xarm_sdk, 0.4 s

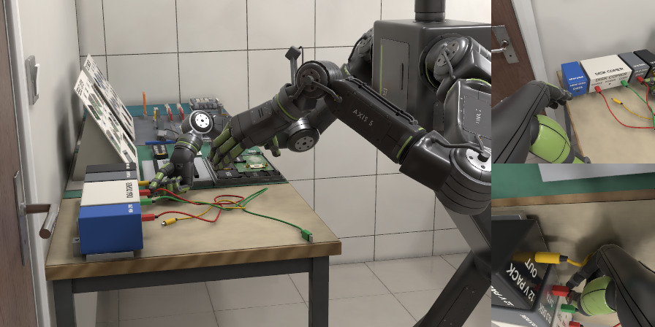R 635 -154 43, 67 73 -9, -14 1 -99, 0, tips 8 42 124, 16 58 127, 7 44 67, -10 42 59, -22 41 54. L 467 188 202, 1 -58 -82, -100 -2 0, 96, tips 15 12 123, 21 -106 124, 4 -106 125, -13 -107 122, -28 -104 102. Base. Camera 688 1448 515, -17 -95 -25, -98 18 -2
right.set_servo_cartesian([635.2, -154.2, 42.7, -95.2, 6.1, -43.1])
right.set_gripper_position(0)
right.move_thumb(8.4, 41.8, 123.6)
right.move_index(16.0, 57.9, 127.2)
right.move_middle(6.5, 43.8, 66.8)
right.move_ring(-9.9, 42.0, 59.4)
right.move_little(-21.8, 40.7, 53.9)
left.set_servo_cartesian([466.6, 187.8, 201.9, 180.0, -35.1, -89.0])
left.set_gripper_position(850)
left.move_thumb(15.0, 12.0, 123.1)
left.move_index(21.1, -105.6, 124.2)
left.move_middle(4.0, -106.2, 125.3)
left.move_ring(-12.6, -106.9, 121.5)
left.move_little(-28.2, -104.4, 102.2)
base.move(0.0, 0.0, 0.0)

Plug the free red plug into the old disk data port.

right.set_servo_cartesian([633.9, -153.3, 43.5, -95.2, 6.1, -43.0])
right.set_gripper_position(12)
right.move_thumb(15.6, 33.4, 124.1)
right.move_index(15.4, 60.8, 125.2)
right.move_middle(6.5, 43.7, 73.6)
right.move_ring(-9.8, 40.4, 62.4)
right.move_little(-20.6, 38.8, 58.0)
left.set_servo_cartesian([466.1, 188.0, 202.2, 180.0, -35.1, -89.0])
base.move(0.1, -0.1, 0.0)
